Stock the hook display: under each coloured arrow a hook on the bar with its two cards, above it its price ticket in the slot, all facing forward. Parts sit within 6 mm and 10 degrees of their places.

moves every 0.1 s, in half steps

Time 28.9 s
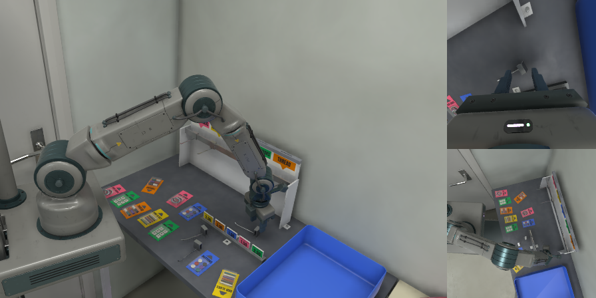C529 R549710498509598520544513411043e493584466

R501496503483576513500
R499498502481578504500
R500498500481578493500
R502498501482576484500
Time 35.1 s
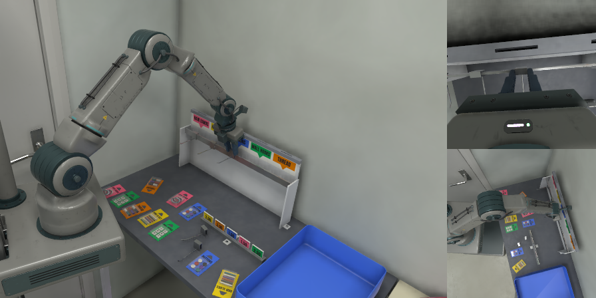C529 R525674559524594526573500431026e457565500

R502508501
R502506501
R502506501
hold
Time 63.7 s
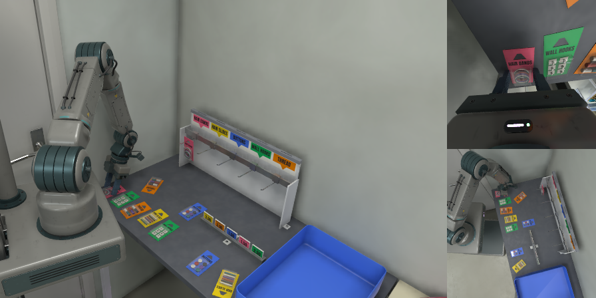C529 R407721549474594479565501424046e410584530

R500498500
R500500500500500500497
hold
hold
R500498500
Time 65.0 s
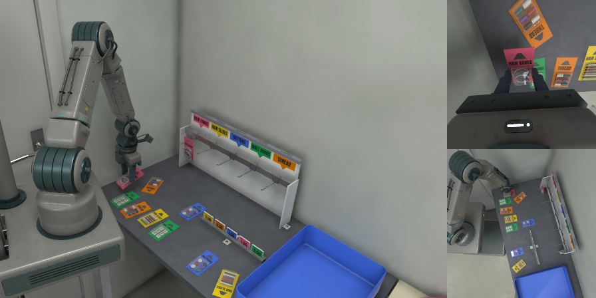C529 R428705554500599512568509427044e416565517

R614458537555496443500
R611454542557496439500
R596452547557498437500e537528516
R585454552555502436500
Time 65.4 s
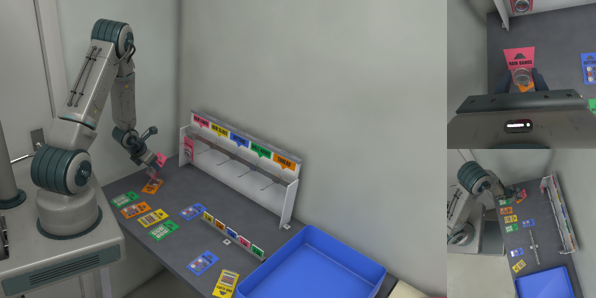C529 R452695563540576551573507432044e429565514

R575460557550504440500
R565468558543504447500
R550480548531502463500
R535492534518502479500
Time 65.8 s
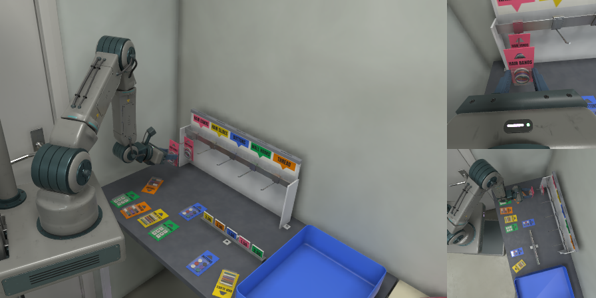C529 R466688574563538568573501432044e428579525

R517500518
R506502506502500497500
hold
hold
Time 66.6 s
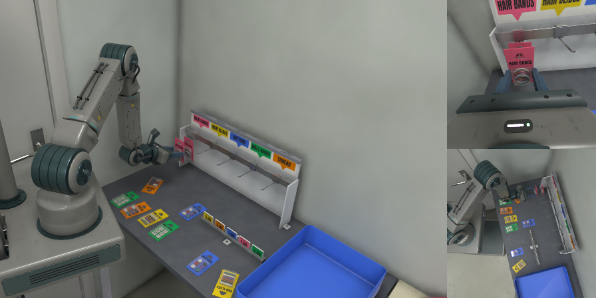C529 R472689580565530570573501432044e429584528

R524510525508500495500
R526506526507500493500
R520506520
R513506513502500497500
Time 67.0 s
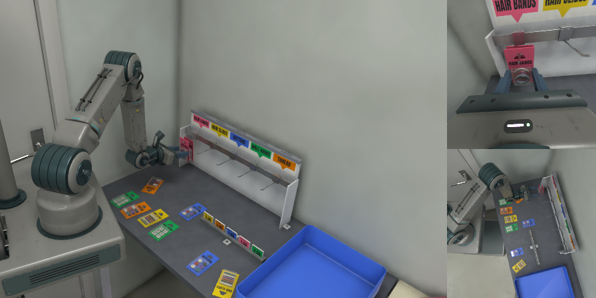C529 R476691585566525571573501432044e431590530

R506506506
hold
hold
hold
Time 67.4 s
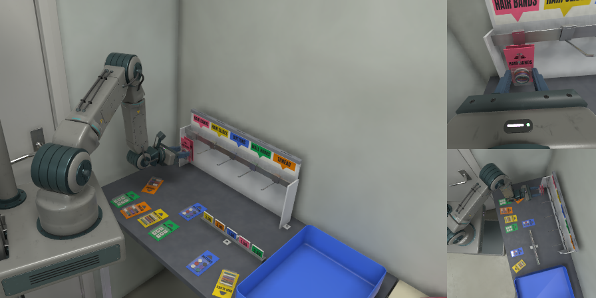C529 R477691586566524571573501432044e431591531

R501498498500500500511
hold
R500500500
hold
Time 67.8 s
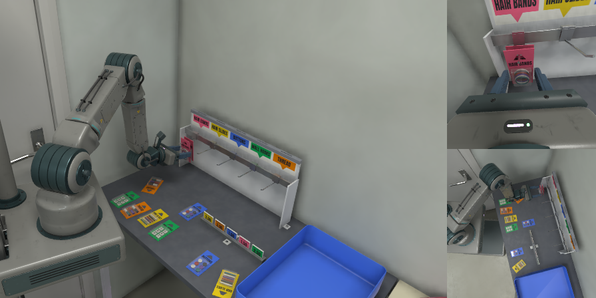C529 R477691586566524571573501432055e431591531

R494500494
R483498482
R472500466497500505500
R465506447490500512500
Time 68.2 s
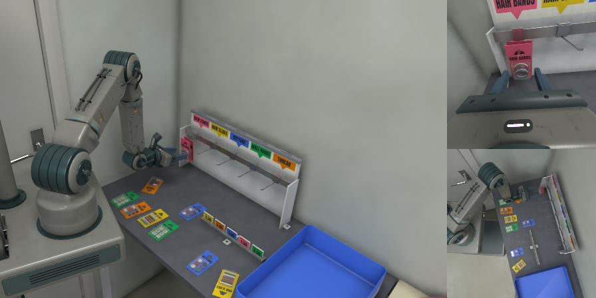C529 R473692580566527571573502432055e430590531

R467518429478500524500
R472530414465500537500
R473536400454500547500
R473536393449500551500
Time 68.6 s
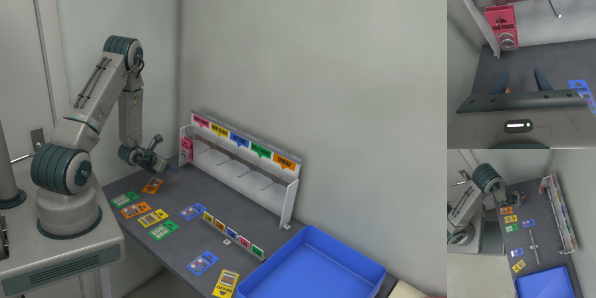C529 R467698561553562558572503431055e434576522

R471532389447500554500
R470526386446502556500
R471518385445502557500
R471510385443502556500
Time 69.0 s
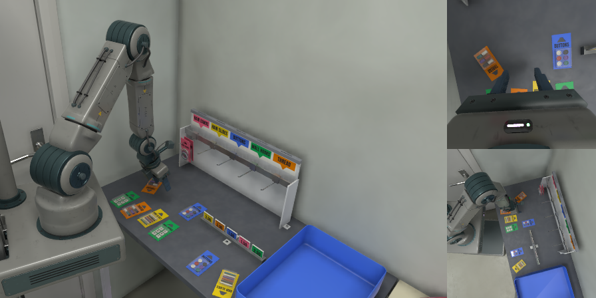C529 R461703536521595525570503429055e441563508

R473502390445502553500
R473496400449502551500
R479506418455502545500
R485526441462502537500
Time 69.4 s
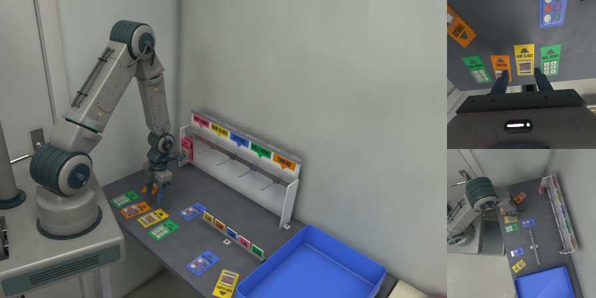C529 R456705516487599489569501427055e445561504

R492538464471502527500
R496540483481500519500
R499530494489500510500
hold
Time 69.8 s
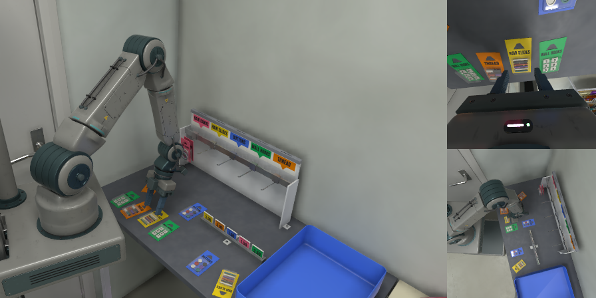C529 R455712513475594477568500427055e451572511

R500502500
hold
hold
R502510501
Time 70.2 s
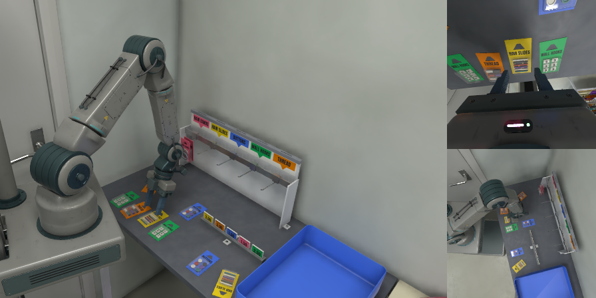C529 R455712513476594477568500427055e451572511

R500520500
R500528500
R499530502502502501500
R501528503
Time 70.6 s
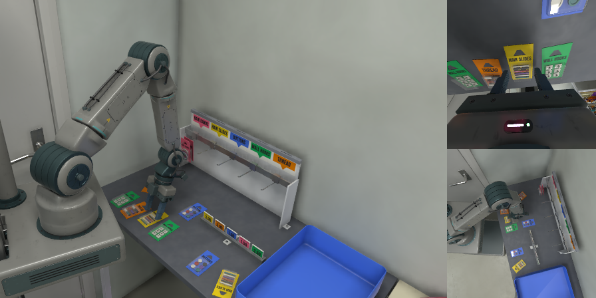C529 R455718513475594478568501426055e454577513

R500524500500500500497
R500514500500500500496
hold
R500498500500500500497
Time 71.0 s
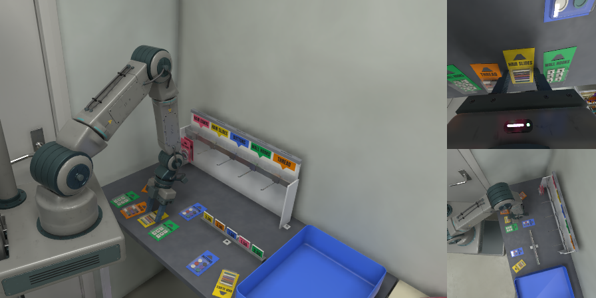C529 R455721513475594478568501426048e455580514

R500498500
R500500500500500500497
hold
R501500498500500500497
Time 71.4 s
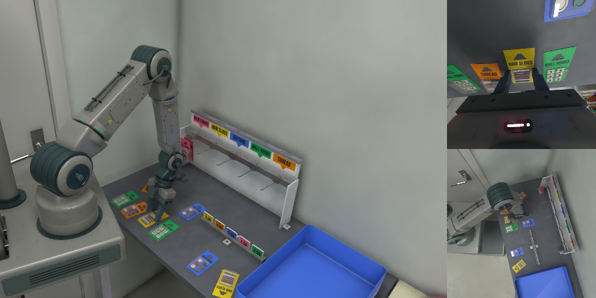C529 R455721513475594478568501426045e455580514

hold
hold
R500496500
R500482500
R501466503501500498500
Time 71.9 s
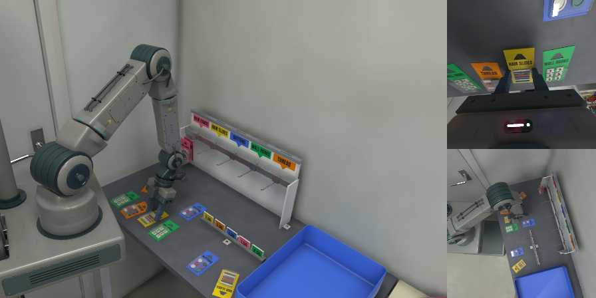C529 R455719513475594478568501426044e455578514

R505458515507500493500
R510456533517498485500
R522464559531498470500
R532472580545498455500
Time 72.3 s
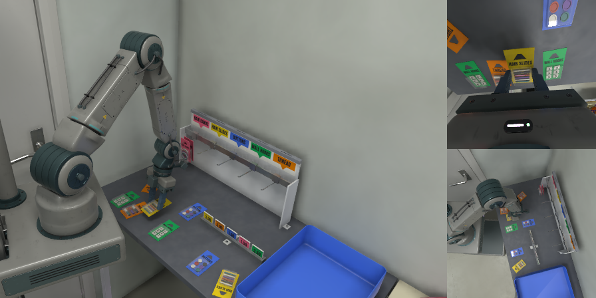C529 R458710521487599491568502427044e449568509

R540470590552496448500
R547464589555496443500
R552460583558498442500
R555456573559498440500
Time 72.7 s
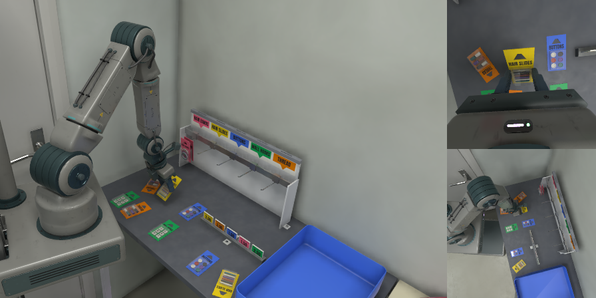C529 R467703540527591531571503430044e445563506

R560450562557498439500
R560446555556498441500
R562450549553498446500
R560460543545498455500
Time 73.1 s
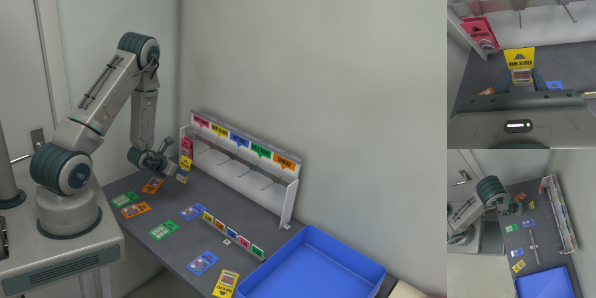C529 R480692552558552563573501431044e448573514

R549476538529500469500
R536492530516500482500
R518498516508500491500
hold
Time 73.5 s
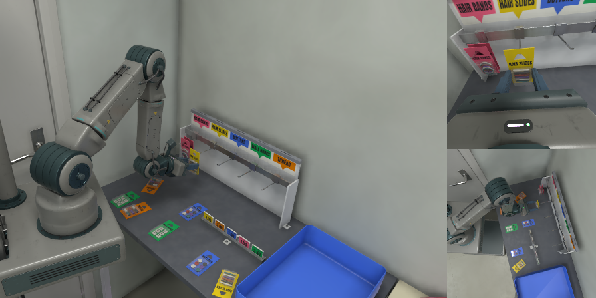C529 R488688559564532569573500432044e450581518

hold
hold
R507504507502500501500
R516506515503500499500
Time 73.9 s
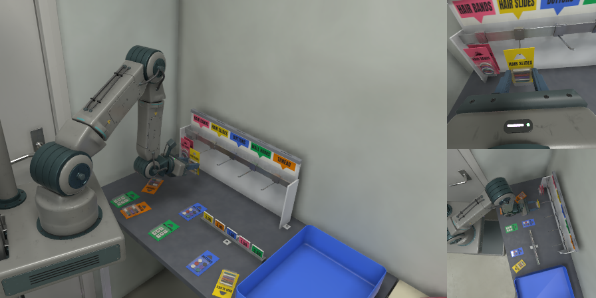C529 R488689559565532569573501432044e451582519

R520510520504500498500
R521510523505500496500
R524508525505500496500
R528504527503500495500
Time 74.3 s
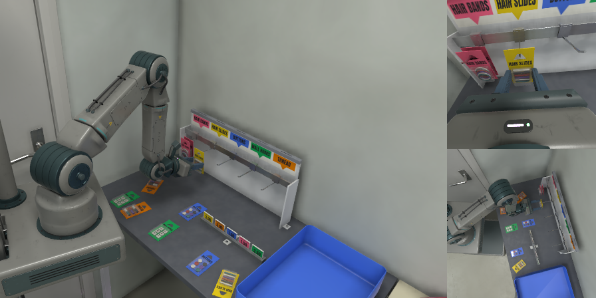C529 R493690564565528570573501432044e453586520

R529502528503500495500
R528502527505500496500
R520504520
R513508513
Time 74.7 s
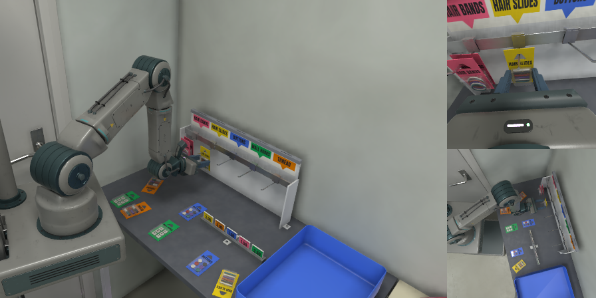C529 R499691570566524571573501432044e454590521

hold
hold
hold
hold
R500500500500500500511
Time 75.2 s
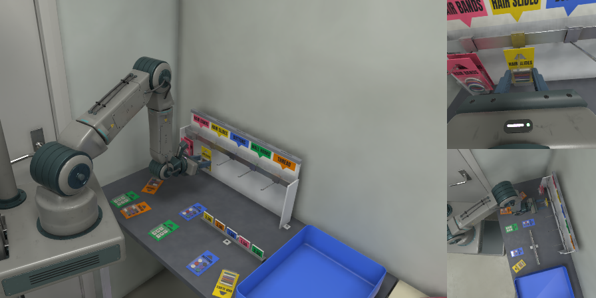C529 R500692571566524571573501432044e454591521

hold
hold
hold
R497500498
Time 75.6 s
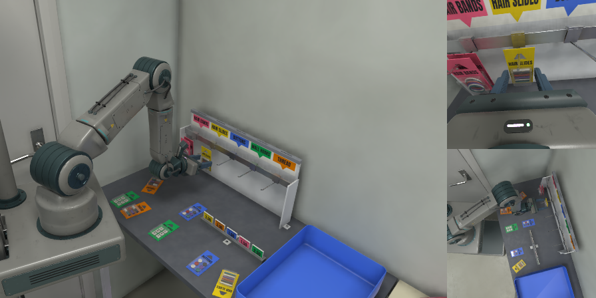C529 R500692571566524571573501432055e454591521

R487498487
R478496472502502501500
R481496452505504510500
R491500435510508525500
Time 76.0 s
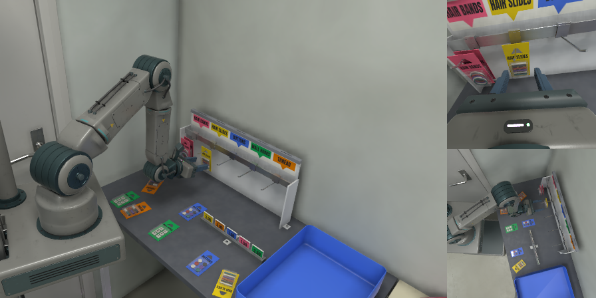C529 R496692563566526570571507430055e455589520

R514506414518516547500
R534510398524524563500
R541512386527530569500
R541512384526534571500
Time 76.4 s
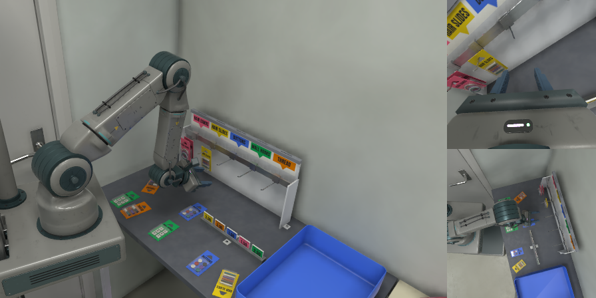C529 R503694540562545564544548424055e470581504

R538510380524538570500
R537510379523542569500e546456375
R534512379520546565500
R531512377518548561500
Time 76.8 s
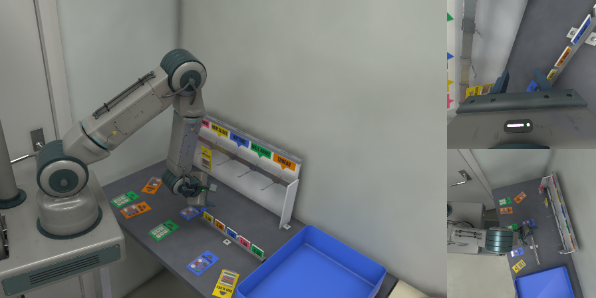C529 R511696514554565554488569428055e481572477

R529512376517552558500
R527510375516554557500
R526510377513556554500
R523510375509558549500
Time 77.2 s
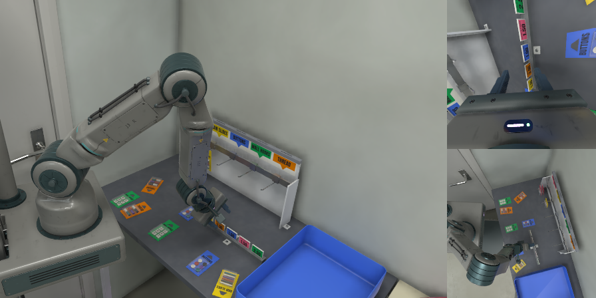C529 R518699486543580541435559453055e483566448

R518512374506560546500
R518512374505560544500
R514510377503560540500
R512514380502560537500
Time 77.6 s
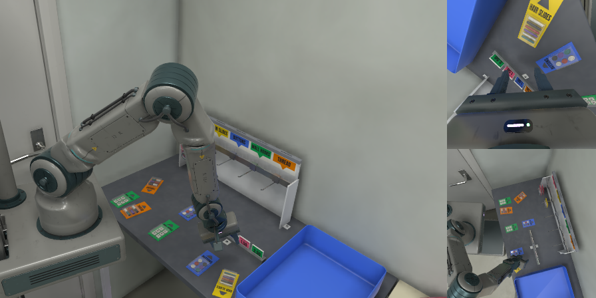C529 R521701458531591527406534492055e480565425

R511528405500560533500
R508544432498556529500
R505548463496542521500
R501542484497528512500
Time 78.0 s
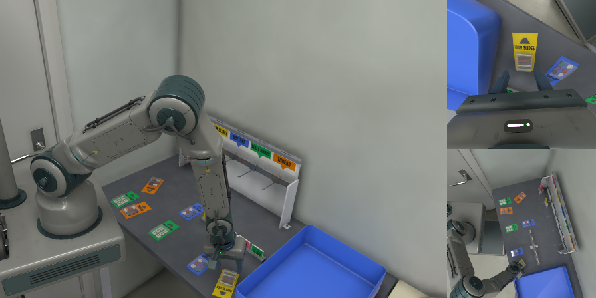C529 R523710445521596517405516527055e483570421

R499524494497516505500
R500508500
hold
hold
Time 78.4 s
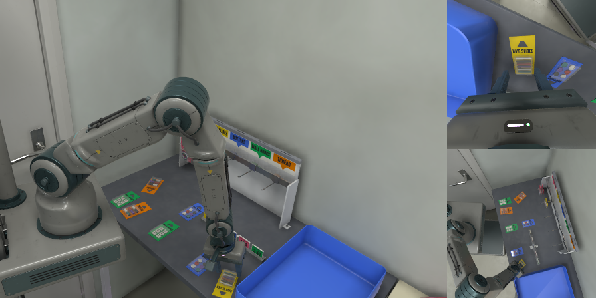C529 R523712445520597515406515532055e485572425

R500508500
R500520500
R500528500
R497530501
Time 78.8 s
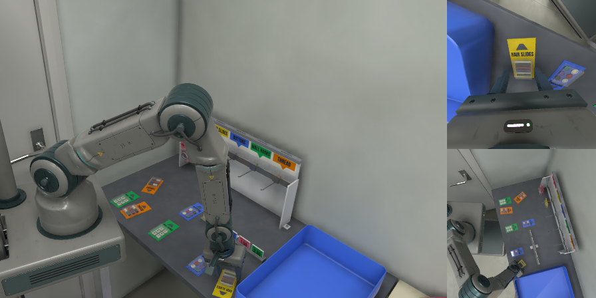C529 R523717445520597515406515531055e487575425

R497526501499500502500
R500522500499500502497
R500512500
R498504499500500500497
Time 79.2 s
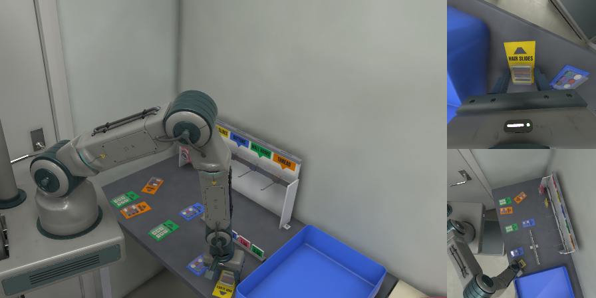C529 R523720445519597515406514531049e490579425

hold
R500500500500500500497
hold
R500500500500500500497
hold
R500498500
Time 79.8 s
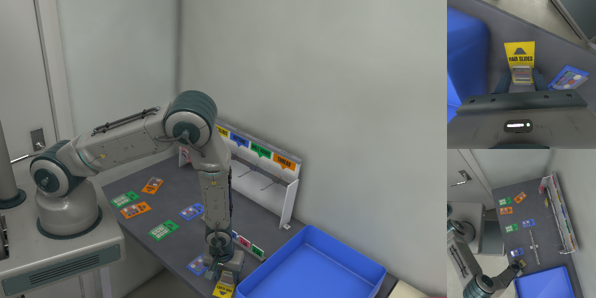C529 R523720445519597514406514532045e490579425

R500482500
R500464504501498498500
R500454522502488494500
R502454542503474488500
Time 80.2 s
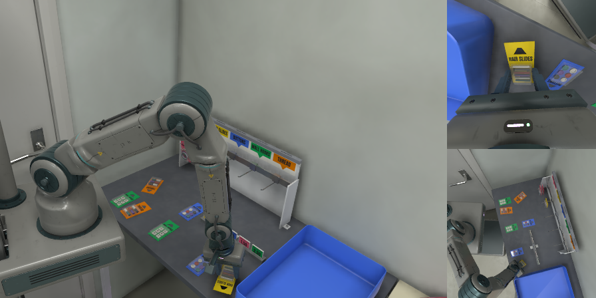C529 R523714447521597516405516528045e486574425

R502460575504456479500
R501468603505440470500e495486523
R498470619505432463500e503490544
R493470623502430459500e505492563
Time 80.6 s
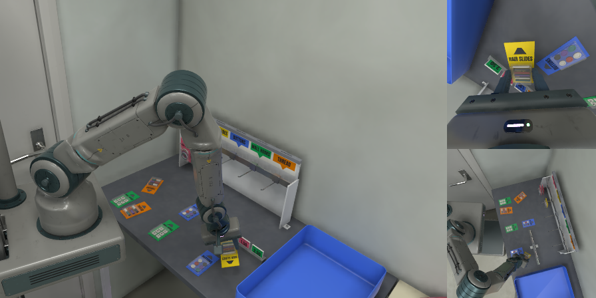C529 R523706467531590529407536489045e485570431

R487472622498430454500e506494580
R480474620496434450500
R475474617494436446500
R469476613492438442500
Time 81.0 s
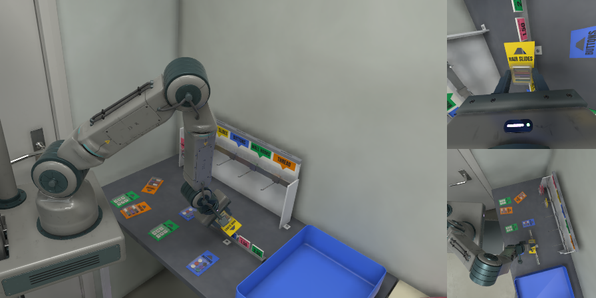C529 R518700494543577547444564447045e485569451

R461478610490442441500
R456478610489446439500
R451480606487450435500
R443482604484452433500
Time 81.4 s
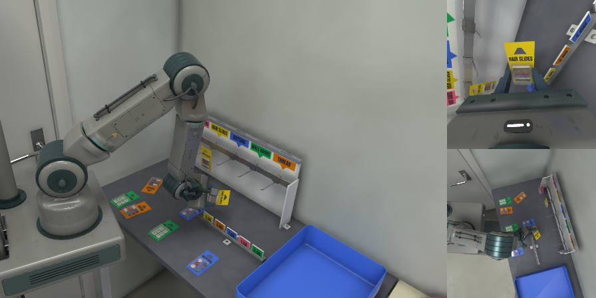C529 R508696518553559561503571429045e483574476

R437482602481456429500
R434484600481460429500e447546632
R429486597480464428500
R428486591480470428500
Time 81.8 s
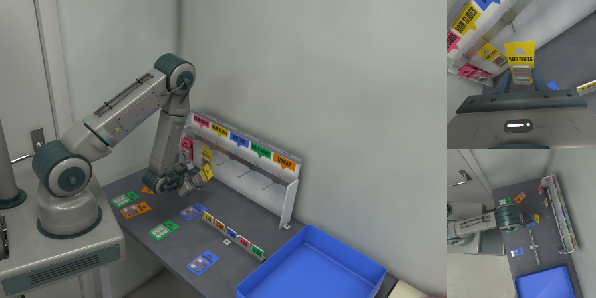C529 R493692541558538572557543430045e471583504

R445490579482476434500
R470494569486482444500
R498496551489488458500
R514498537492492471500
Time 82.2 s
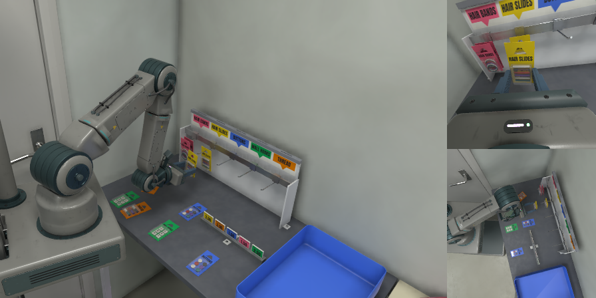C529 R486691556560521577578506437045e458591519

R514498519495496485500
hold
R500500500
hold
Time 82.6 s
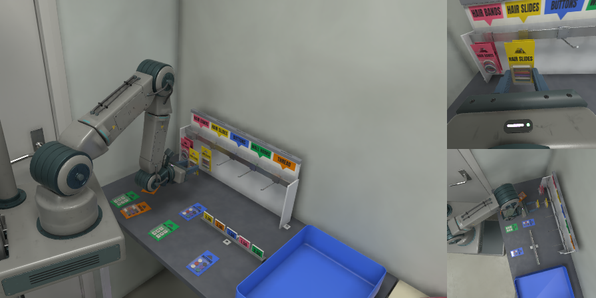C529 R487690558560519578579500439045e457592521

R502502501
R509502508502500501500
R516504515
R522508521504500498500
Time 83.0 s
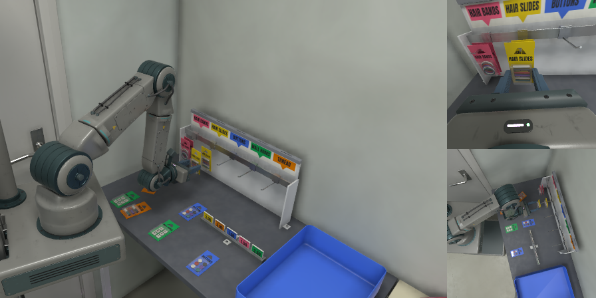C529 R490691561560518578579500439045e458593521

R524510522507500497500
R526510526508500495500
R528506527507502493500
R522506521
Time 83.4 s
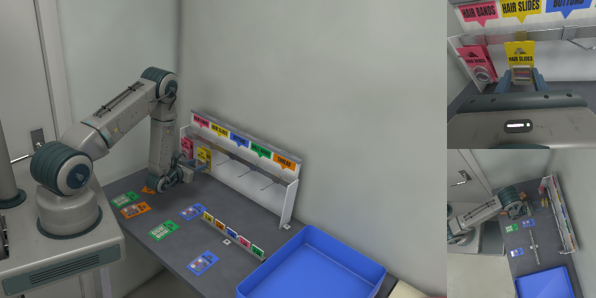C529 R495693567561511578579500438045e459598522

R513508513502500497500
R506506506
hold
R500500500
hold
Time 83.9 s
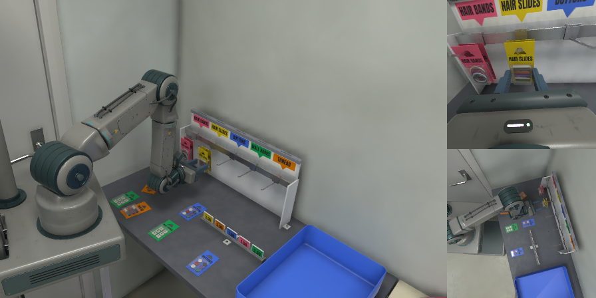C529 R496694568561510578579500438045e460600522

R501500498500500500510
hold
hold
hold
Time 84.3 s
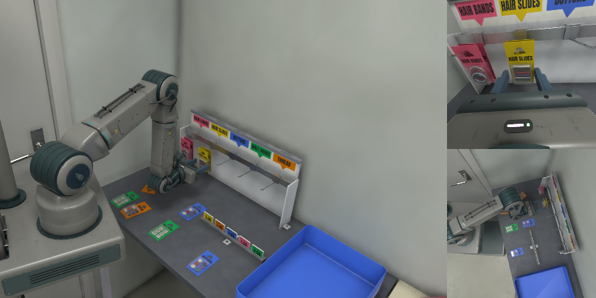C529 R497694568561510578579500438055e460601522

R498500499
R489498488
R479498477499500502500
R476500463493500507500
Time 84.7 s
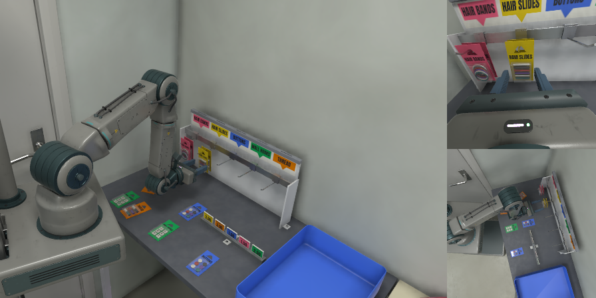C529 R494694565561511578579500438055e460600522

R479508451486500515500
R496520443473500528500
R511534438460500541500
R515538431452502550500
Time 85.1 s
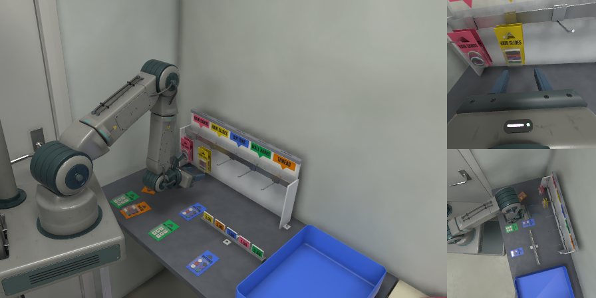C529 R493698553557538573578503438055e461589516

R512536429447504554500
R508530432443506552500
R506524435442506551500
R499516442438506549500
